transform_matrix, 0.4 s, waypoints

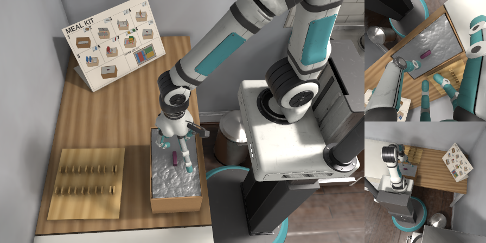R 387 58 291, -2 -2 -100, 100 1 -2, 40, tips 0 -28 146, 112 -36 129, 16 23 146, -16 23 147, -109 -35 133. Base. Camera 421 544 1112, -6 -56 -83, -100 6 3
matrix: -0.012 1.000 -0.020 0.387 1.000 0.012 -0.017 0.058 -0.017 -0.021 -1.000 0.291; gripper: 0.040; thumb: 0.000 -0.028 0.146; index: 0.112 -0.036 0.129; middle: 0.016 0.023 0.146; ring: -0.016 0.023 0.147; little: -0.109 -0.035 0.133
base: 0.000 0.000 0.000

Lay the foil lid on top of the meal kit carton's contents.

done
